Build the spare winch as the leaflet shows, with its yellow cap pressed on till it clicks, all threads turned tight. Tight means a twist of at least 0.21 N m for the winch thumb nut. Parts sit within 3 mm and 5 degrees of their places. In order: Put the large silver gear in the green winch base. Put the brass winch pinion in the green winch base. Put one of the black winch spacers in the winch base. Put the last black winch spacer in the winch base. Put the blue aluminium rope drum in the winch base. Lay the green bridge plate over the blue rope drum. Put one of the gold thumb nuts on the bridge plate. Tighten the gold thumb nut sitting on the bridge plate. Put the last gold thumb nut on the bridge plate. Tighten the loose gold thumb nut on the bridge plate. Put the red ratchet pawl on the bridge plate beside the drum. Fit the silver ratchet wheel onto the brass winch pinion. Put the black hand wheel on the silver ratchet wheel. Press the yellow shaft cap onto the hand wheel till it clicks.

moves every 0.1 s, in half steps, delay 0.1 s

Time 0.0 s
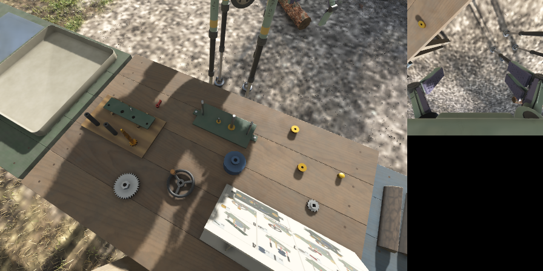C566 R582603400499600498456501590120e623586469

hold
B505500500
B518501500
B534501500
B546501500
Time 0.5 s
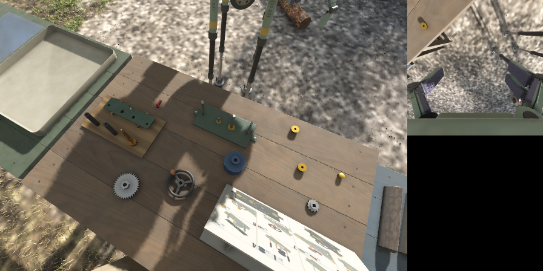C566 R581603396499600498456502590120e622586466

B550501499
B546502499
B535501500
B518501500
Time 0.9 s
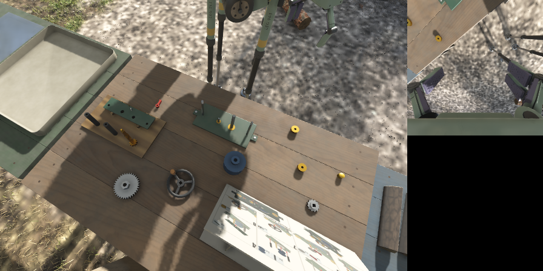C566 R575603376499600498456501590120e617586447

hold
hold
hold
hold
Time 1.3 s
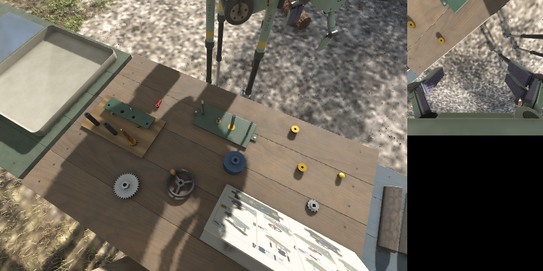C566 R575603374499600498456501590120e616586443

hold
hold
R487504492498498500460e493484505
R471508481494496501460e492480501
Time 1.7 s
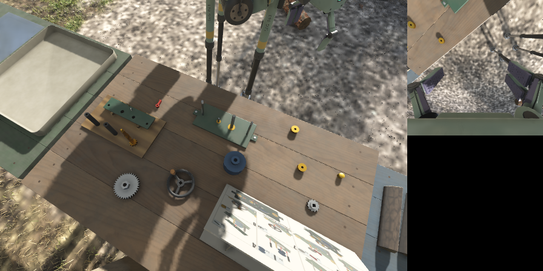C566 R574603373499600498456502590119e615584443

R444516463489492502460e494482477
R422522447485488503460e497490451
R408528435483484503460e494492430
R401530431481484505460e492498419
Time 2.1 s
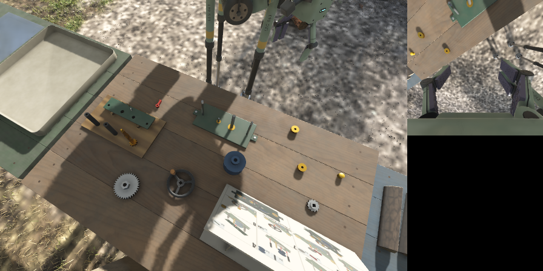C566 R559608363499599488448509585089e614581434

R397530430481484507460e487496414
R395530430480484509468e483504403
R397528430482484509500e476506398
R397528430484484509500e469510393
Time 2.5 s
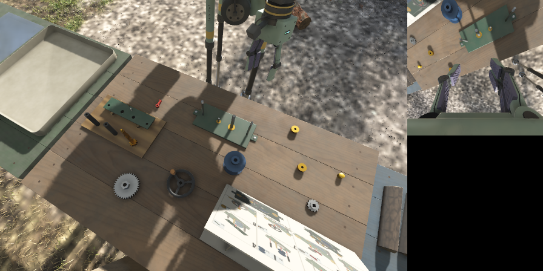C566 R537614348497597476438517577052e610581414

R397530430488484508500e457508389
R397530430492484509500e448516385
R395530430494484509500e438522385
R396530432498486510500
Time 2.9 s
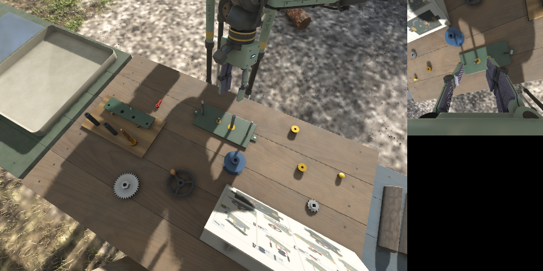C566 R516620334495595470429518568048e599583390

R395530430500486510500e424512405
R397530430500484510500e419530406
R397532430500484510500e416530416
R395532430500484510500e411520429
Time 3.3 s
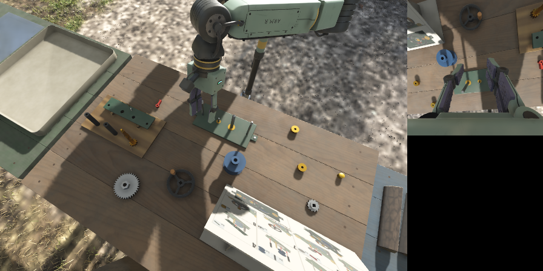C566 R494627319492595470421512560048e581587370

R395530430498484510500e406512438
R395530430499484508500e402514444
R395532430501484508500
R397532430501484506500
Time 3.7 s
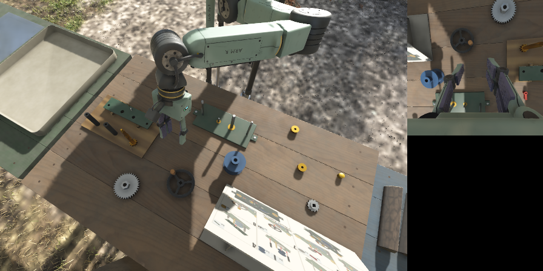C566 R474632307490595470415507551048e566589361

R397530430499484506500
R399530431499486506500
R399532431499486506500
R400534433499484506500
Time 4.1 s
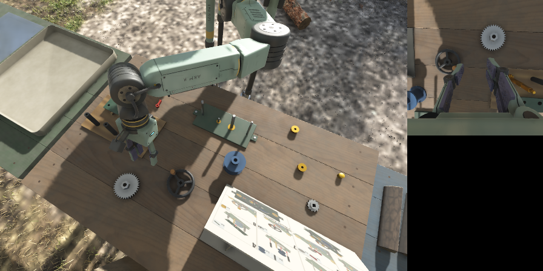C566 R450640290490595470409503541048e535594352

R407540438499484504500
R424546450499488504500
R448544464497492504500
R475536481498496502500
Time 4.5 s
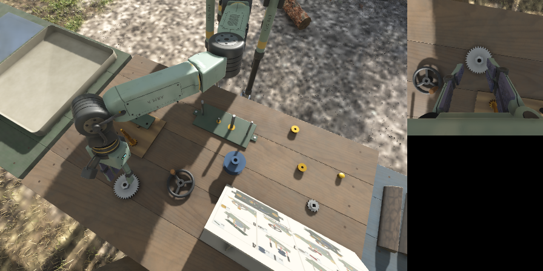C566 R434648280490595470405500532048e512601352

R491522492
hold
hold
R502500498
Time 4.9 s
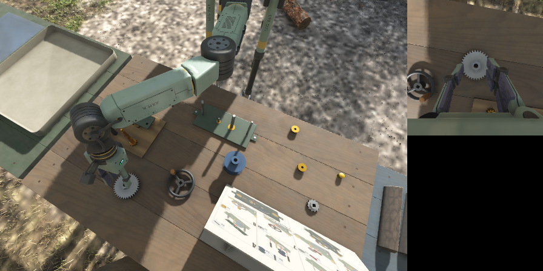C566 R433651279490595469405500532048e510603352

hold
hold
R498512502500496500500
R498526502500494500500
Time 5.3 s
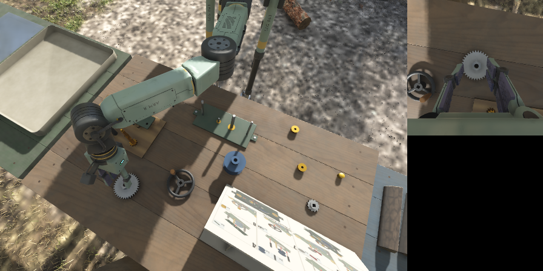C566 R433652279490595469405500531048e510603352

R496542501500492500500
R498552502500492500500
R498546502
R500530500
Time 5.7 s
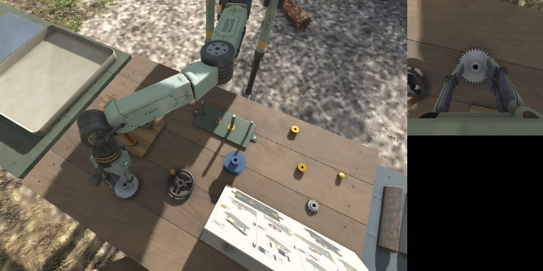C566 R432660279492595469404500526048e510606352

R500514500
hold
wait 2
R500498500500500500460
R500500500500500500460
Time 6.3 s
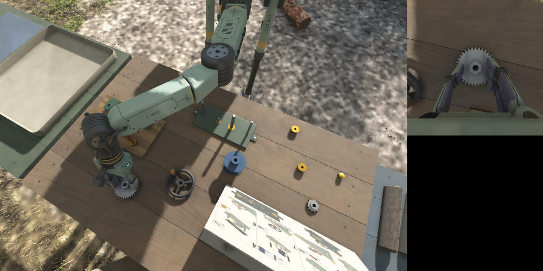C566 R432663279492595469403500526048e510608352

R500500500500500500460
R500500500500500500460
R500500500500500500465
hold
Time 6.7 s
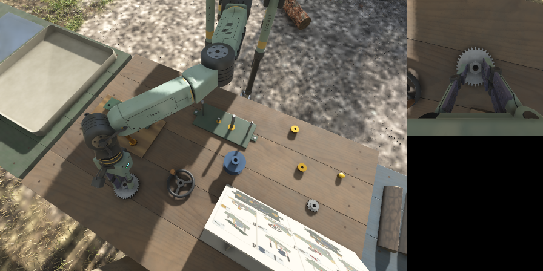C566 R432663279492595469403500526024e510608352

hold
hold
R500492500
R502478500
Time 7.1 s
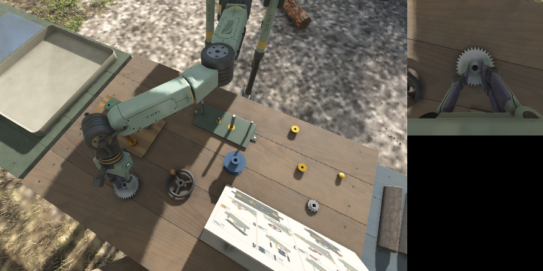C566 R432663279492595469403500526024e510608352

R517454509
R538432523500502502500
R566426538500504502500
R586440550500506500500
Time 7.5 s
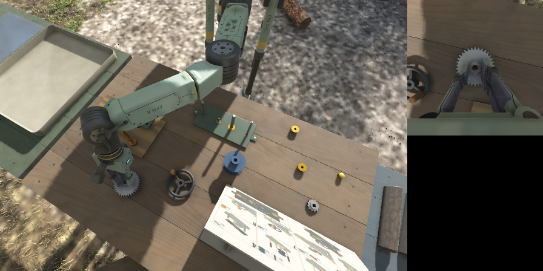C566 R437653282491595469404500527024e522601351

R599456559500508498500
R603464561502508498500
R603468561502506500500
R605470560502506500500e621486530
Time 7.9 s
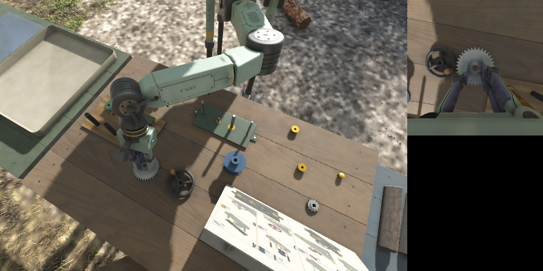C566 R458645294490595469405500532024e549595353

R607470562502508500500e617490538
R605472562502508500500e610492544
R605472562500506498500e606492552
R605472562500506498500e603494559
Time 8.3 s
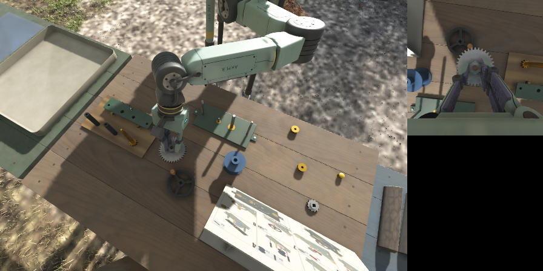C566 R480640307488595470407500537024e573593363

R603472561500508500500
R605472562502508500500
R603472561502506500500
R603474561500506498500
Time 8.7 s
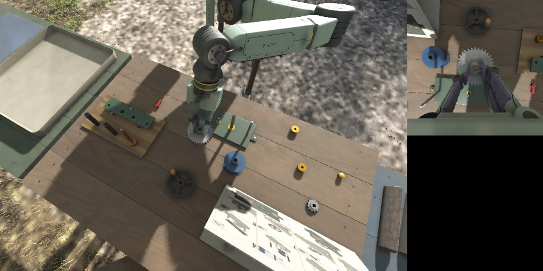C566 R502634320486595470409500542024e593594378

R599482559500506498500
R596492556500506500500
R573504544500506500500
R542516526
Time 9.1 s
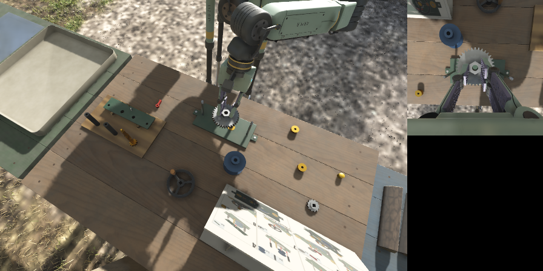C566 R522632332485594471411500546024e608598395

R516518511
R506510503
hold
hold
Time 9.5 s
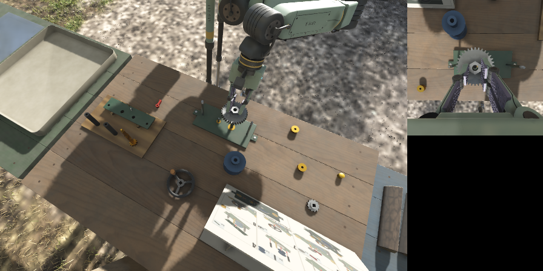C566 R526635334485595471412501547024e609600397

hold
R502506500
R502514502500502502500
R502516502
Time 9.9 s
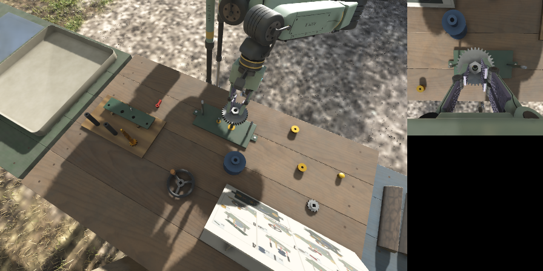C566 R526637334485595471412500547024e610602398

R502514502
R500512500
R500508500
R500502500
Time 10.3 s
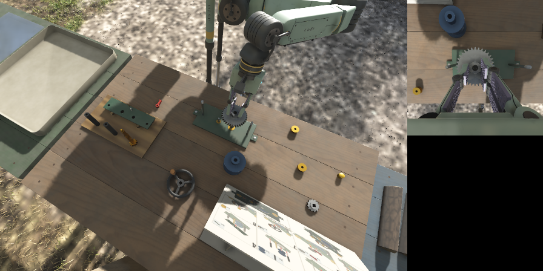C566 R526640334484594471412500547024e610604398

hold
hold
R500510502
R500524502
R500544500
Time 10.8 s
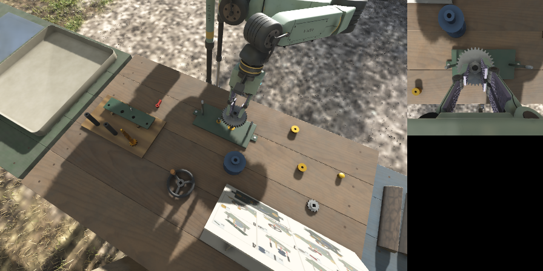C566 R526642334485595471412500547024e611605398

R500560500
R502566500
R502560500
R502544502
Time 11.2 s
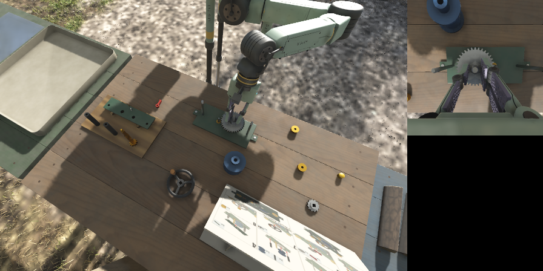C566 R526655334484594471412500548024e612612399

R500526502
hold
R500498500
hold
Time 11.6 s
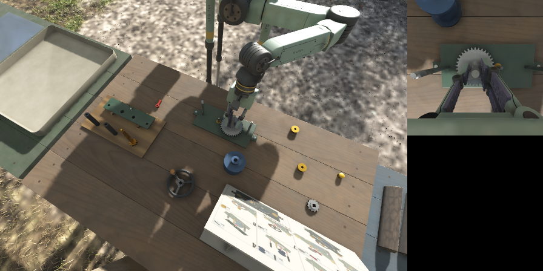C566 R526660334484594471412500547024e612613399

hold
R500500502500500500514
hold
hold
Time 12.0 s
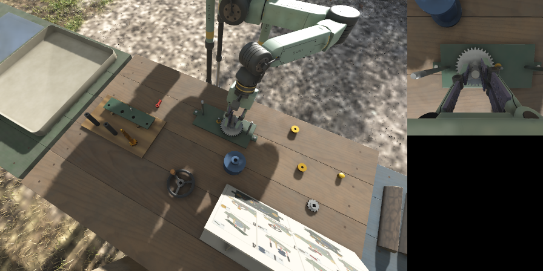C566 R526660334484594471412500547026e612613399

hold
hold
hold
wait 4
R500484498
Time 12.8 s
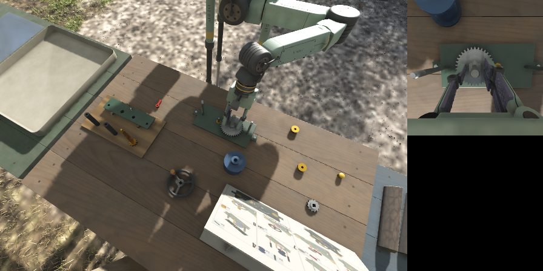C566 R526660334484594471412500547038e612613399

R500464498
R500430500e495470495
R498402502e491456492
R490388498e484444485
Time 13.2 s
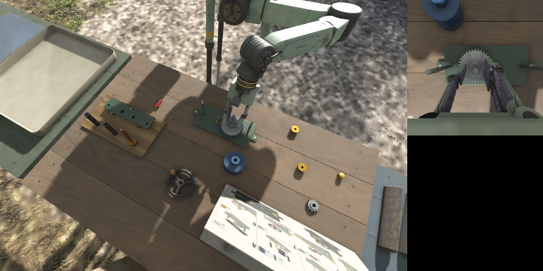C566 R526650334484594471412500547038e611607398

R474392495500498500500
R437416489
R400450482
R378478476498498500500
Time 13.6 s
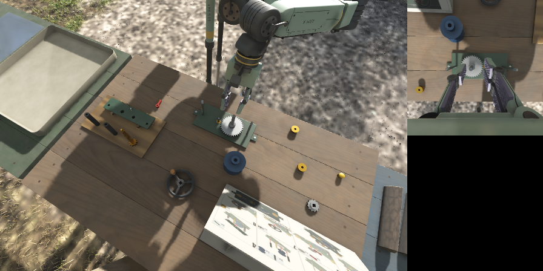C566 R517630333485594471412500547038e602594388

R378492478
R376496478498498502500
R374496477497498504500
R376498478e398482435
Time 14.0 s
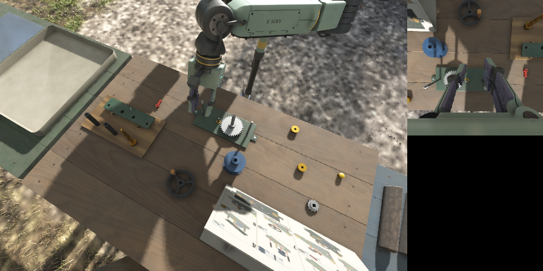C566 R491628328485594470411500545038e582586371

R378496478498498502500e391512429
R376496478498498502500e385518437
R374500477498498502500e383504452
R378498478498498502500e384492467
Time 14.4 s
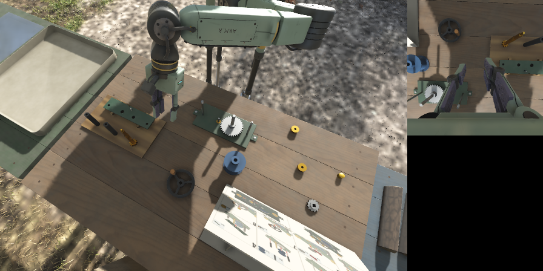C566 R464627323485594469410500544038e557587358

R378498478498498502500
R386508479498498502500
R400520482495498503500
R431528486
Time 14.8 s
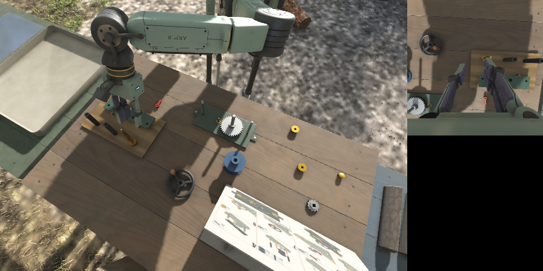C566 R439627319485594468409500543038e534586354

R465530492
R489520494
R498508498
R502502500500500500500
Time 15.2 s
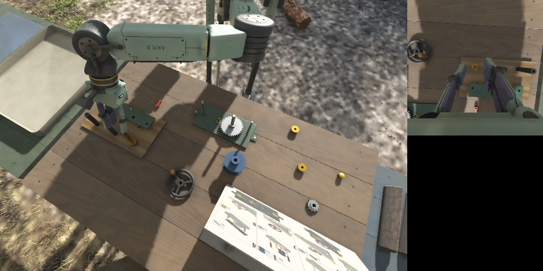C566 R432632317484593467409500542038e530588354

hold
R500502498
R498516498
R498534498
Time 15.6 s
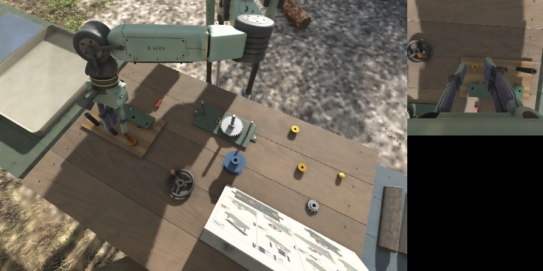C566 R432632317484593467409500542038e530589353

R498558500
R500576500
R500582500
R500578500
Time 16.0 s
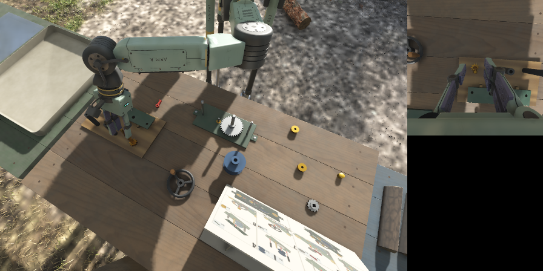C566 R432646317485593467409500542038e531595352

R500556500
R502536500
R502516502
hold
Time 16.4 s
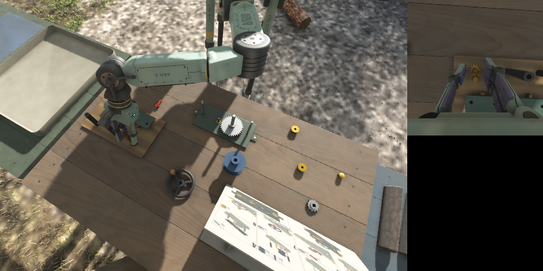C566 R432656317484593467409500542038e531599351

R500500500
hold
R500500498500500500462
hold
R500500500
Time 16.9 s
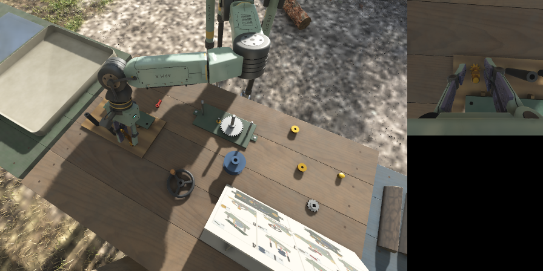C566 R432657317484593467409500542034e531599351

hold
hold
hold
hold
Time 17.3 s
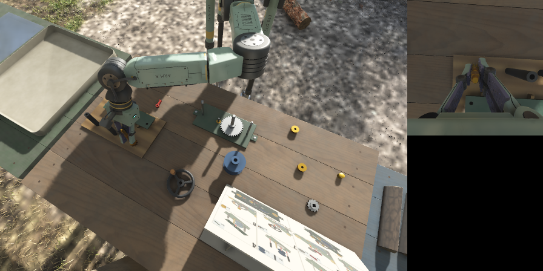C566 R432657317484593467409500542013e531599351

hold
R500496500
R500484500
R502466500
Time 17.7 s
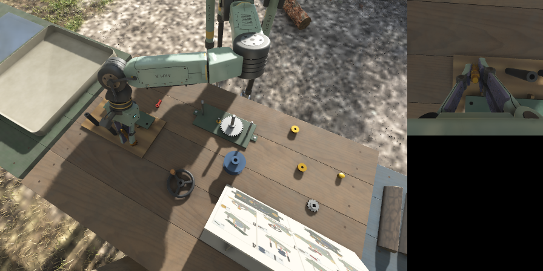C566 R432656317484593467409500542013e531599351

R510436502
R523412506
R556416516
R587440524
